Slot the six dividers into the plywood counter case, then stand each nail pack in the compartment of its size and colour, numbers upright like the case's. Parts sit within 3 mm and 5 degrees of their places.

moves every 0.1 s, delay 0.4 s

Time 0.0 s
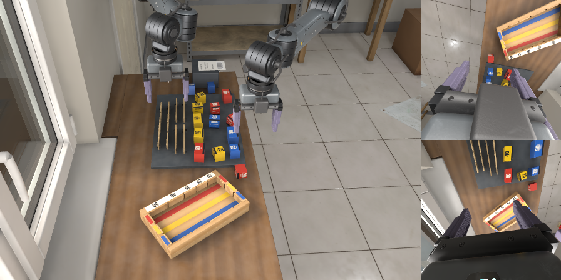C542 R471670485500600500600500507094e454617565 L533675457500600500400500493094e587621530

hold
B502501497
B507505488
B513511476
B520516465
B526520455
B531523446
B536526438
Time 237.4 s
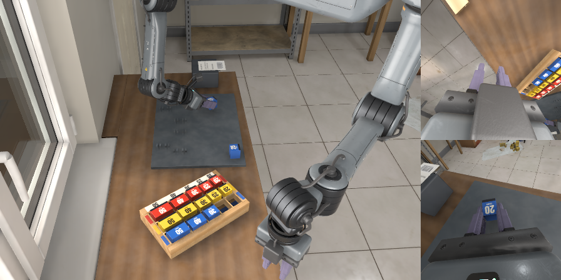C542 R505728560568557546556500417027e463617545 L537692362500600500423500563030e597640428

R500501500
R500503500
R500506500
R500508500
R500508500
R500507499
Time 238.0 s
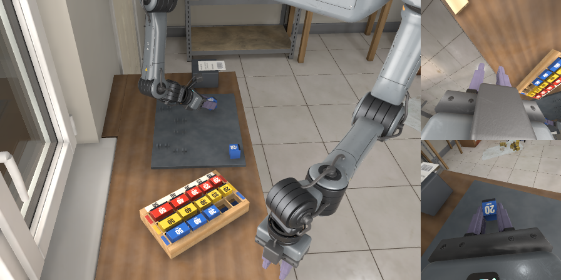C542 R505729560568557546556500417027e463618545 L537692362500600500423500563030e597640428

R499504500
R499502500500500500512
hold
hold
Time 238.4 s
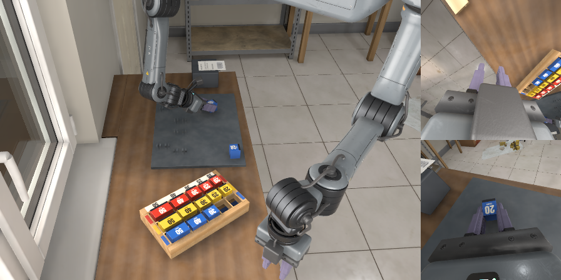C542 R505732559568557546556500417027e465621542 L537692362500600500423500563030e597640428

hold
hold
hold
hold
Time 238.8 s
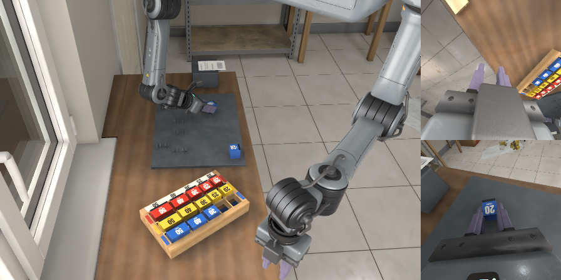C542 R505733559568557546556500417033e465621541 L537692362500600500423500563030e597640428

R498498499
R495495496
R489490492
R485488490e487489500
R488490493e489491499
R494494496
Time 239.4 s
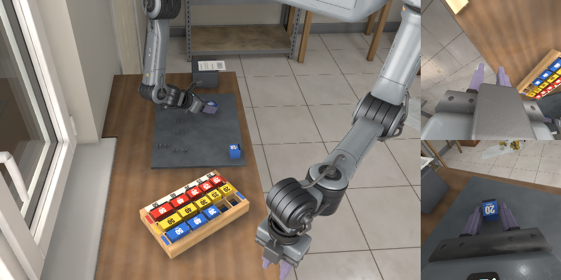C542 R505732559568557546556500417039e465621542 L537692362500600500423500563030e597640428

R498498499
hold
hold
hold
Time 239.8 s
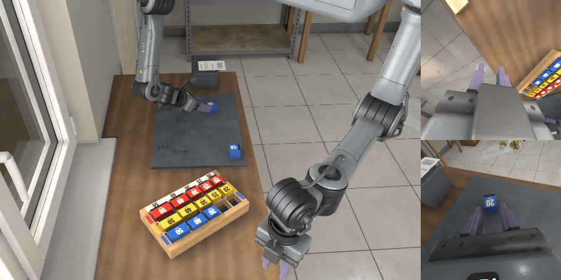C542 R499728556568557546556500417039e460617542 L536692362500600500423500563030e597640428

R500493500
R500485500
R500475500499500501500
R501470501498500503500
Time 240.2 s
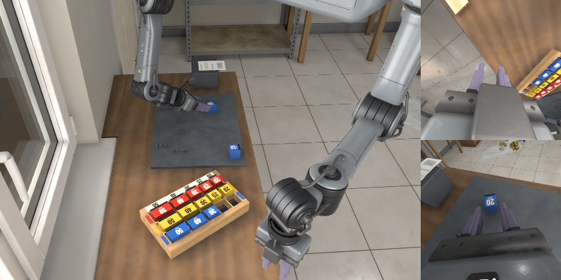C542 R499727556568557546556500417039e460617541 L537692362500600500423500563030e597640428

R503479503494500509500
R505493504489500516500
R508502505484500523500
R508505504481500527500
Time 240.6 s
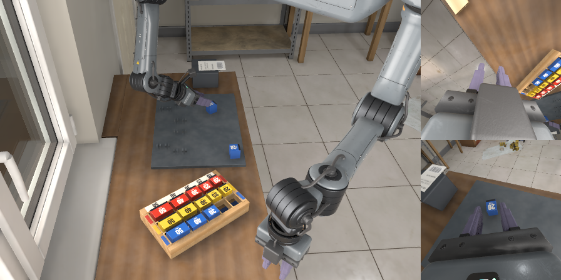C542 R499718556567560545556500417039e456608550 L537692362500600500423500563030e597640428

R508503504481501526500
R507502503483501524500
R505503502484500523500e514489520
R504504502485500522500e520500520
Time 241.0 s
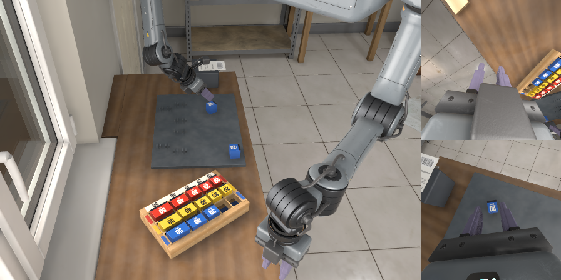C542 R502717558542586529556500417039e454590566 L536692362500600500423500563030e597640428

R504506505488500518500
R502510503493500511500
R500511501497500505500
R500507500
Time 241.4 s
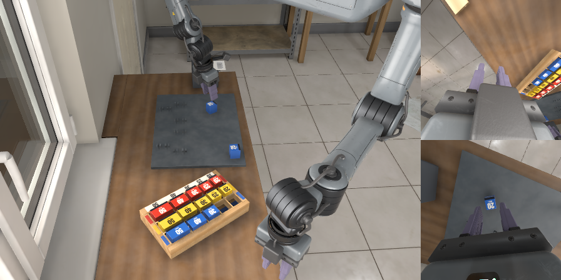C542 R504718558510599506555500417039e459584574 L536692362500600500423500563030e597640428

hold
hold
hold
hold
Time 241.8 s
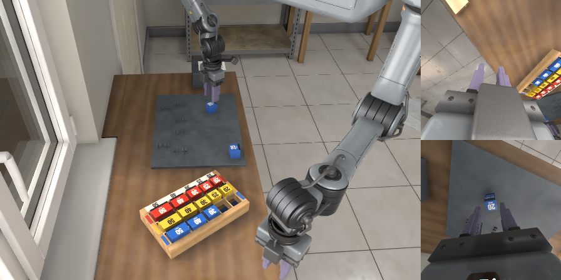C542 R505721559500600500555500417039e464588576 L537692362500600500423500563030e597640428

R500504500
R499510500
R499517499
R500521499500500500497
R501516500
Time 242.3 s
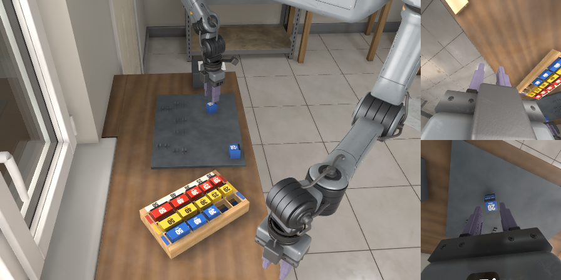C542 R505722559500600500555500417039e464589576 L536692362500600500423500563030e597640428

R500508500
hold
R499501500500500500497
R500500500
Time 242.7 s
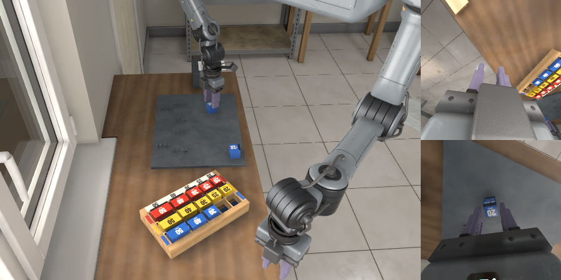C542 R505730559500600500555500417039e467595576 L537692362500600500423500563030e597640428

R500500500500500500497
hold
R500500500500500500497
hold
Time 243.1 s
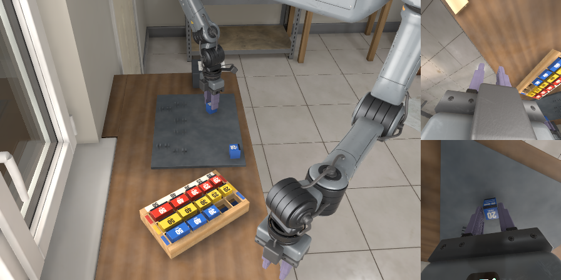C542 R505731559500600500555500417033e468595576 L537692362500600500423500563030e597640428

R500500500500500500497
hold
hold
R500493500
